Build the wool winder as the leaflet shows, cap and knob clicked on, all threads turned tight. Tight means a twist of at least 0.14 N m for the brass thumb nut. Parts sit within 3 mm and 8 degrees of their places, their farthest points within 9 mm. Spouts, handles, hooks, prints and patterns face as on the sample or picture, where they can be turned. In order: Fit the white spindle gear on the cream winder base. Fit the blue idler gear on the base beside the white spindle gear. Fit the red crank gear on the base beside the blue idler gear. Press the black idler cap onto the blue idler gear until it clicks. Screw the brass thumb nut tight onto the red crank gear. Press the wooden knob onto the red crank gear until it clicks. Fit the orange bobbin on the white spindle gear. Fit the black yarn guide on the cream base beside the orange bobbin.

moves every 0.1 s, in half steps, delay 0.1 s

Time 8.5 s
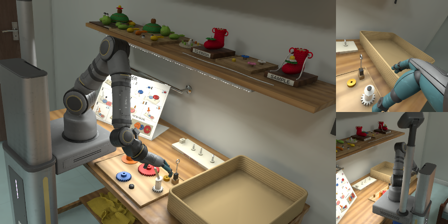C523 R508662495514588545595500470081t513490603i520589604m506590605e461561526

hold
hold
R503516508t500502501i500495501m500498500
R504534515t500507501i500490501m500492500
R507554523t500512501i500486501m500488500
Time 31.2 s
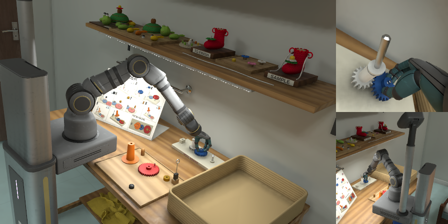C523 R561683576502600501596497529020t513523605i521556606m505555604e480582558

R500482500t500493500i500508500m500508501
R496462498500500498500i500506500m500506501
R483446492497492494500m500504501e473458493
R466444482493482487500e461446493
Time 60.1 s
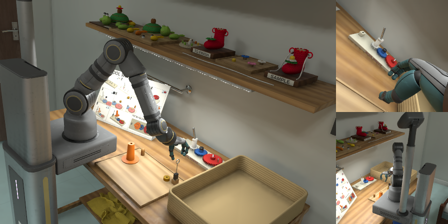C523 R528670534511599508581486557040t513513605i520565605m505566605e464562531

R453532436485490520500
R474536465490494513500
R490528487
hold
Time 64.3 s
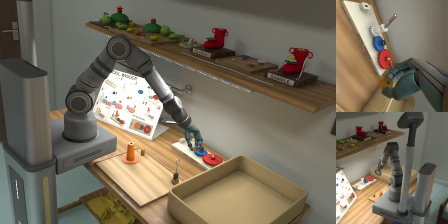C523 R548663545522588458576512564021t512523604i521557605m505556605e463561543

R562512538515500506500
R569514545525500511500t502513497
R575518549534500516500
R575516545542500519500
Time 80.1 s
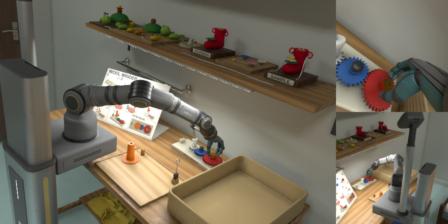C523 R573679562499600499584501554036t512515604i520564605m506563605e487598521

R500498496504436500500
hold
hold
hold
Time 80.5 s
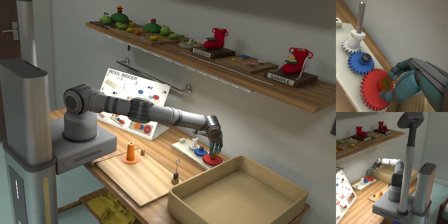C523 R574678562499600500561500579036t512515604i520564605m506563605e488612516

R500500500
Rt500503500i500498500m500497500
R500500502498500498500t500508500i500492500m500491500
R502500502t500512500i500488500m500489500
R502502502t500503500i500499500m500498500
R500504502t501511497i499497499m500496498
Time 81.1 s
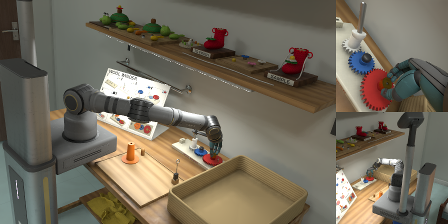C523 R574678562500600500561500580024t512521605i520557605m506556606e488612516

R500506502t502521493i499492497m499492496
Rt503525491i499489497m499490495
Rt503523492i499489497
R500502504500504500500t504524491i498488496m500489496
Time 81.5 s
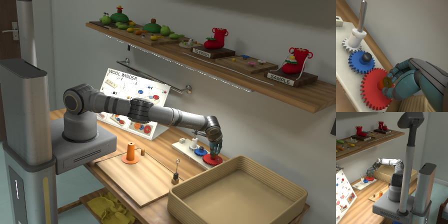C523 R574679562500600500561500580020t512523604i520557605m505555604e488612516

R500502504500516500500
R500502504500532500500m500490497
R500502504500556502500
R500504504500574502500e496416532
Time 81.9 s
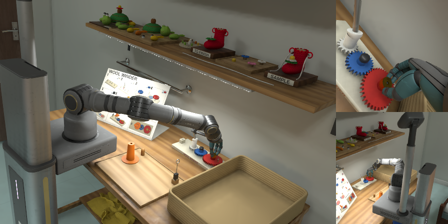C523 R574679562500600499569500572020t511523604i520556605m505554605e488610515

R500504504500586500500
R500504504500586500500
R502502502500568500500
R502502502500544500500
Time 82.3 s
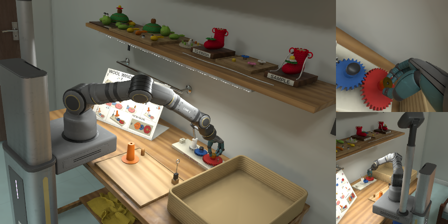C523 R573679562499600499595501532020t510523604i520556604m505554605e487594524

R502502502500526498500
R502502502500518500500
R502502502500516500500t507525491i499489497
R502502502500518500500
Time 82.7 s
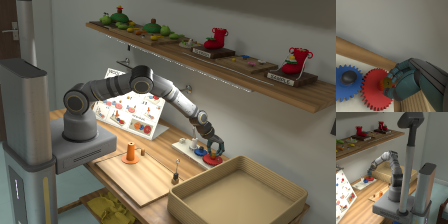C523 R573679562500600499599500515020t509523604i520556604m505554605e486589535

R502502502500526500500e498494536
R502502502500534500500t509525491
R504502502500534500500
R504502502500526500500
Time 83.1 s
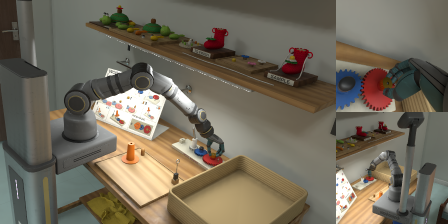C523 R573679562499600499600501500019t509523604i521555605m505554605e486587540

R504502502500520500500
R504502500500518500500
R502502500500518500500t510526490i497490497
R502502500500518500500
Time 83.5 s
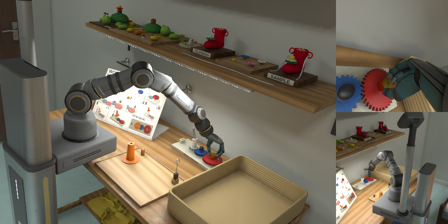C523 R573679562499600499599501488019t510523604i521555604m505554605e485587545

R504502500500516500500
R504502500500516500500
R502502500500516498500
R502500500500518498500
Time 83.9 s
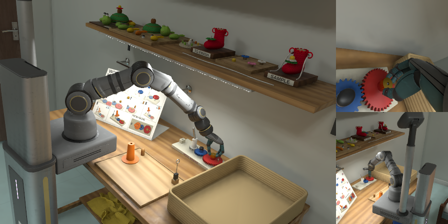C523 R573679562499600500598501479020t510523604i520555605m505554605e485587548

R502500500500518500500
R504500500500520500500t511526490
R504500500500528500500
R502500498500538500500
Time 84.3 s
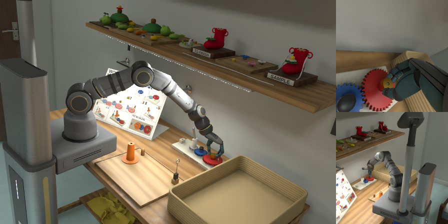C523 R573679562499600500595500469020t510523604i520555605m505555605e485588550

R502502498500544500500
R502502498500546500500t512526490
R502500500500538500500
R502500502500528500500
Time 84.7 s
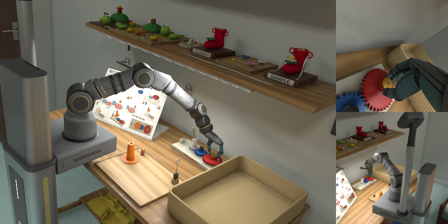C523 R573679562499600500585501447019t510523604i520555605m505554605e485591555

R504500502500522500500
R504500502500518498500t513526490i498489497
R504500502500518498500
R504500502500516500500t515526489
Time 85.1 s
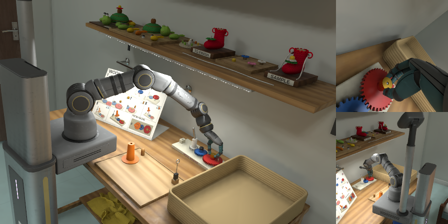C523 R573679561499600500578501437019t509523604i520555605m505553605e486593557

R502500500500496500500
R502500500500492500500
hold
Ri497487495
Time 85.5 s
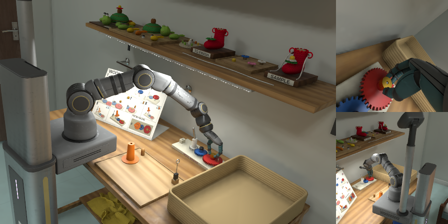C523 R573679561499600500578500438018t510524604i521556605m505553605e486593557

hold
R502500500500500500500
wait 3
Rt511520493i498490497m500494497
R504500502500504500500t504507498i499497499m500498499
Rt500499500i500501500m500501500
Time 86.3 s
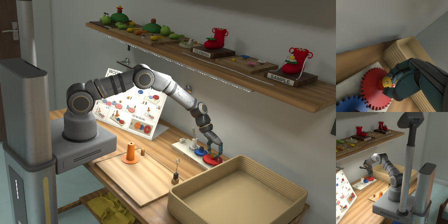C523 R573679561499600500579501439019t511524604i520556605m505553605e485593557

Rt500499500i500501500m500501500
Rt501499500i500502500m500502500
Rt502499500i500503500m500503500
Rt502494500i500506500m500507500
